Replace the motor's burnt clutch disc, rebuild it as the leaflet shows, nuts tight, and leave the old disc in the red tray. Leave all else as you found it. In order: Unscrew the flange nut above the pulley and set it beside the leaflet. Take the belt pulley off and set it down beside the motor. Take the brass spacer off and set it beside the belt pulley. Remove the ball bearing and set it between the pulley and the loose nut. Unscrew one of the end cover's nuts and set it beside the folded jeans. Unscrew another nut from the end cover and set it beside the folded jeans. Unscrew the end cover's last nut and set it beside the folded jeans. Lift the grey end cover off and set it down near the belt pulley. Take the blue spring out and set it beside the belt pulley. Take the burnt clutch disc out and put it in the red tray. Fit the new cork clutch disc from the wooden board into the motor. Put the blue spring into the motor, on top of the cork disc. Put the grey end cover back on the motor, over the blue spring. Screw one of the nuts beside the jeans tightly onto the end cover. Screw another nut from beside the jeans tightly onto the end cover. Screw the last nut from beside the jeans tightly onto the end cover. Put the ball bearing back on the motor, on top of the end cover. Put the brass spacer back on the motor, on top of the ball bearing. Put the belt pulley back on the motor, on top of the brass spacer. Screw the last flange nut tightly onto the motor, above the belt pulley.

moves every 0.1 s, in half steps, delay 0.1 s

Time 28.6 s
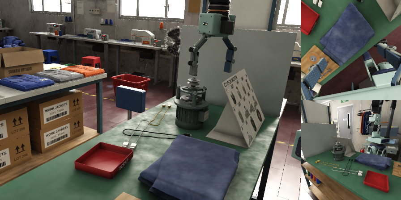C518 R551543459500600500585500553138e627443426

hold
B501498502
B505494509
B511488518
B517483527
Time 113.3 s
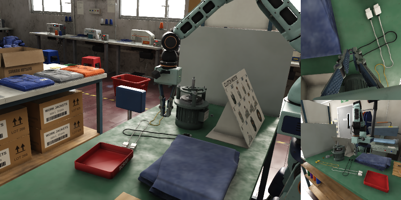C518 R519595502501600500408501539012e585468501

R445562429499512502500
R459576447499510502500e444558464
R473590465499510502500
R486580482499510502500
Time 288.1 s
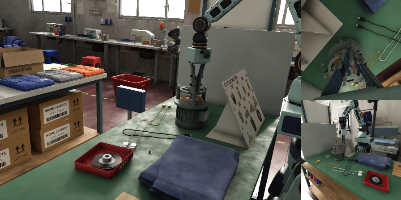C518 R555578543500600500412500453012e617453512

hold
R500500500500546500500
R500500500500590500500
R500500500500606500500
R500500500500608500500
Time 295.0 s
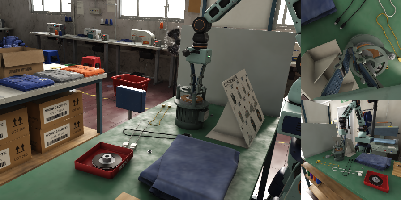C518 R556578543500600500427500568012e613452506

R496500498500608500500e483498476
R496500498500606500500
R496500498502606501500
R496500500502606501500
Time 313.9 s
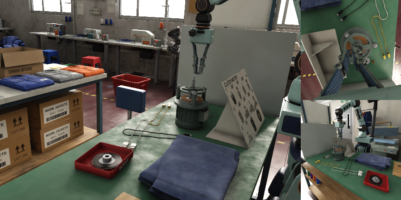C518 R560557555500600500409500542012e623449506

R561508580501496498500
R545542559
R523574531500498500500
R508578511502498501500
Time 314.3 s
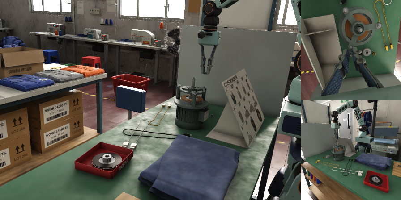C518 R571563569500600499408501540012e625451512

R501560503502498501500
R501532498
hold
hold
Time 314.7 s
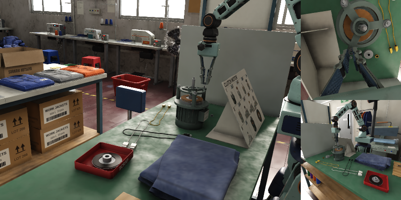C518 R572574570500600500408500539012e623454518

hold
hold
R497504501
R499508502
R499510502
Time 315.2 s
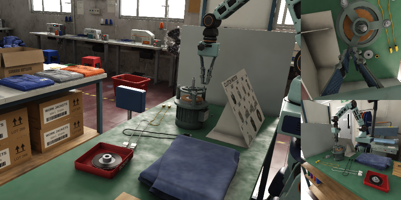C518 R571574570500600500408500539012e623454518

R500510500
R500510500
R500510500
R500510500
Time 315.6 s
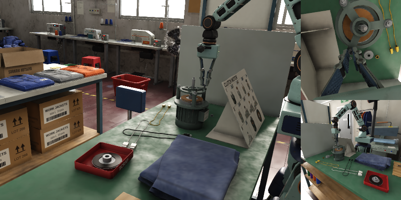C518 R571576570500600500408500539012e622455519

R499512502
hold
R499502502
hold
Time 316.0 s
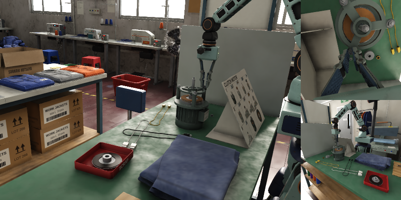C518 R572578570500600500408500539012e622456520

hold
R499502502502542501500
R497502501502584501500
R497502501500600500500
R497502501500602500500
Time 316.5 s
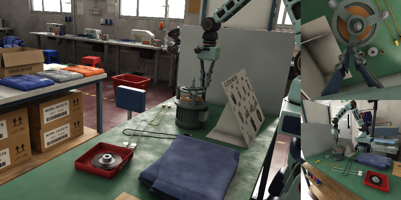C518 R572578570500600500424500565012e620455518

R497502501502604501500
R497502501502606501500
R497502501500604500500
R497502501500604500500
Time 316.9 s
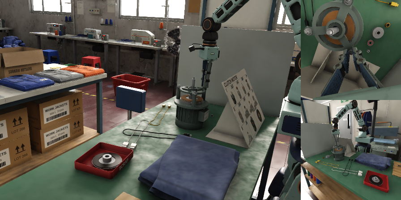C518 R572578570500600500490500599012e616455515

R497502501500604500500
R497502501500604500500
R498502499502604501500
R498502499502604501500
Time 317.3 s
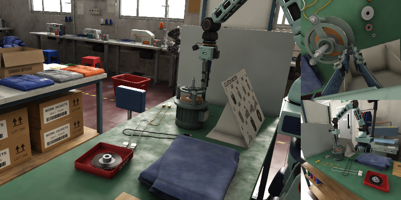C518 R572578570500600500562500579012e612455512

R498502499500604500500
R498502499500604500500
R498502499500604500500
R498502499499602502500
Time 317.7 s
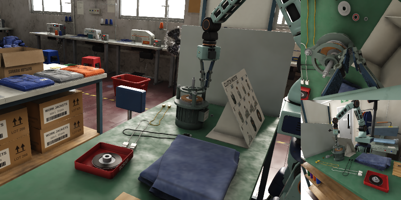C518 R572578570500600500599500513012e608455509

R498502499500602500500
R496502498500602500500
R496502498500602500500
R496504498500602500500
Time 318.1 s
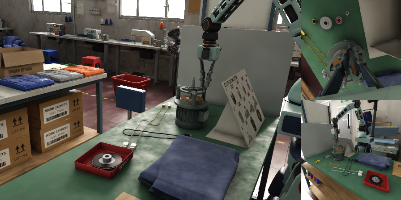C518 R572578570500600500580500440012e604456506

R496504498500602500500
R496504498500600500500
R496504498500602500500e468514478
R496504498500594500500
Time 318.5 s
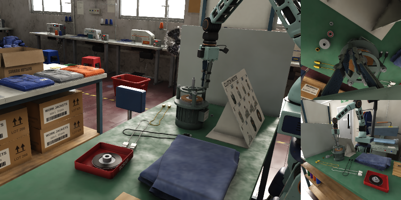C518 R572578570500600500517500401012e599458502

R496502498500560500500
R496500498500518500516
R496500498500478500500
R496500498500448500500
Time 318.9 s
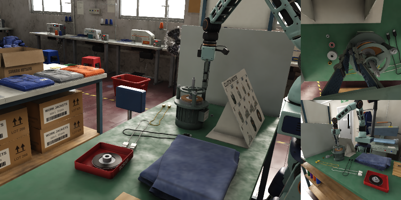C518 R572578570500600500472500404012e595460499

R496500498500420500500
R496500498499396502500
R496500498499386502500
R499500502500388500500
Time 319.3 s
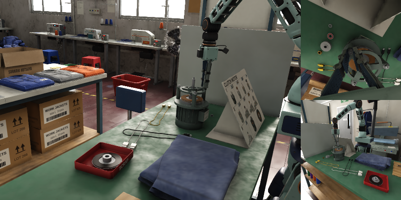C518 R571578570500600500526500403018e599458502

R502498501500388500500
R502498501500388500500
R500500500500390500500
R499500502500390500500
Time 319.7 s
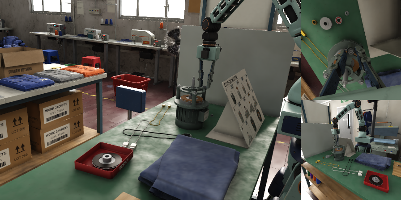C518 R571578570500600500589500455028e604456506

R500500500500390500500
R500498500500390500500
R500500500500388500500
R500500500500390500500
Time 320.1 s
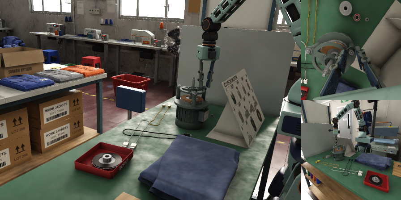C518 R571578570500600500593500536028e609455509

R502500501498390499500
R502500501498388499500
R500500500500388500500
R500500500500390500500
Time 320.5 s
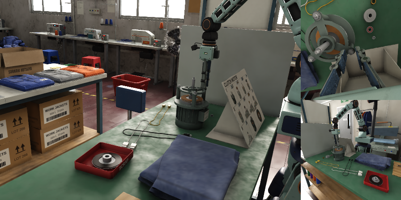C518 R571578570500600500536500593028e614455513

R500500500500388500500
R500500500500390500500
R500500500500390500500
R500500500500390500500
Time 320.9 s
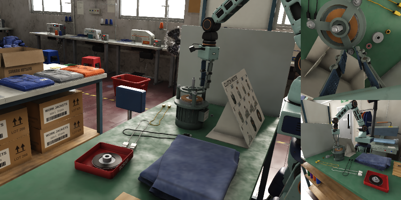C518 R571578570500600500455500589028e618455516

R500500500500388500500
R500500500500388500500
R500500500500388500500
R501500503500398500472
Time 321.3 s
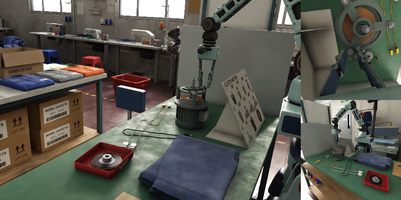C518 R571578570500600500404500527028e622456520

R502500501500436500500
R500500500500476500500
hold
hold
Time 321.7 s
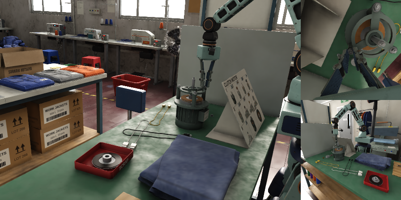C518 R572578570500600500403500477014e625456522

hold
hold
R498500499500544500500
R498500499500590500500
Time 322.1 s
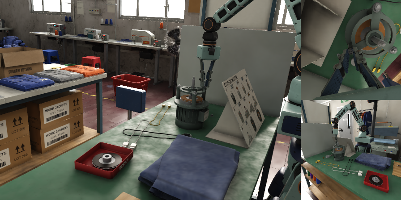C518 R572578570500600500403500477014e625456522

R498500499500606500500
R498500499500608500500
R498500499500608500500
R498500499500608500500
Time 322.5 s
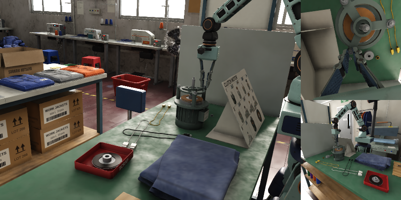C518 R572578570500600500412500547014e621456519

R496500500500608500500
R496500500502608501500
R496500500502608501500
R496500500502608501500
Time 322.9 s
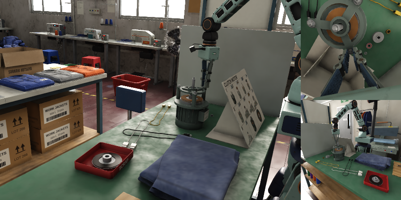C518 R572578570500600500473500596014e617455516

R496500500500608500500
R496500500501608503500
R496502500502606501500
R496502500500608500500
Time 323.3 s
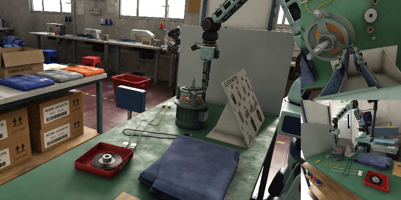C518 R572578570500600500551500586014e613455512

R495502502500608500500
R497502501502608501500
R497502501502608501500
R497502501500608500500
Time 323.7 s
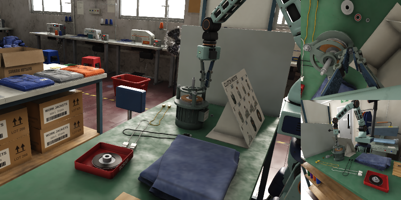C518 R572578570500600500597500523014e609455509

R497502501500608500500
R497502501500606500500
R497502501500608500500
R497502501500606500500
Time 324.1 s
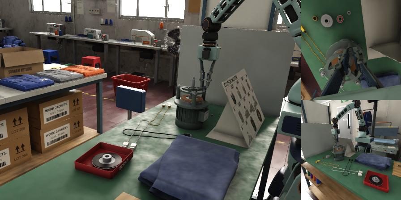C518 R572578570500600500584500445014e604456506

R498502499500608500500
R498502499501608498500
R498502499501606498500
R498502499500600500500
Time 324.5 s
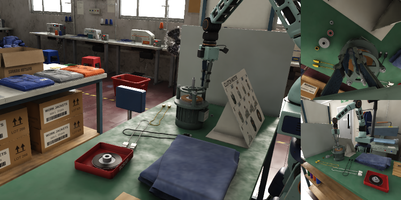C518 R572578570500600500519500402014e599458502

R498502499500564500500
R498500499500520500514
R499500497500478500500
R501500498500448500500
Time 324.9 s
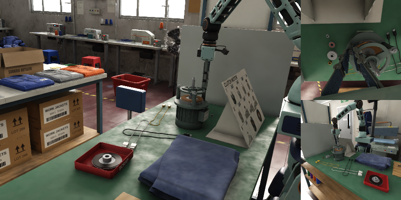C518 R571578570500600500472500404016e595460500

R502500501500420500500
R501500503500400500500
R500500500500390500500
R500500500500388500500
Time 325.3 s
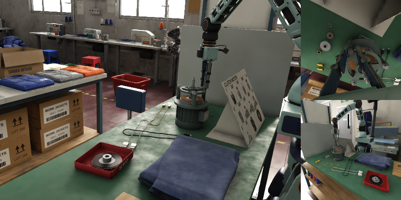C518 R571578570500600500527500404028e599458502

R500500500500388500500
R500500500500390500500
R500500500500390500500
R502500501500388500500
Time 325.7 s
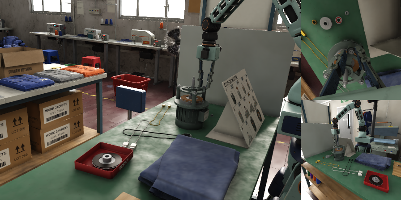C518 R571578570500600500589500455028e604456506

R500500500500390500500
R500500500500390500500
R500500500500388500500
R500500500500390500500
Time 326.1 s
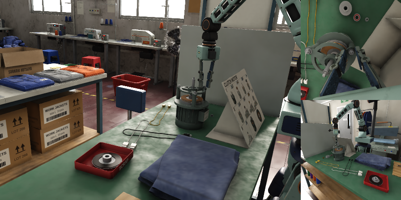C518 R571578570500600500593500536028e609455510

R500500500498390499500
R500500500498388499500
R501500503500388500500
R502500501500390500500
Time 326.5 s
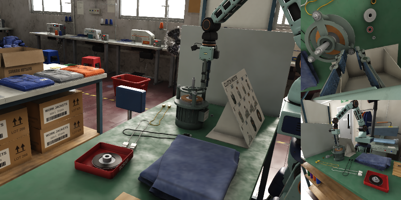C518 R571578570500600500536500593028e614455513

R500500500500390500500
R500500500500388500500
R500500500500390500500
R500500500500390500500
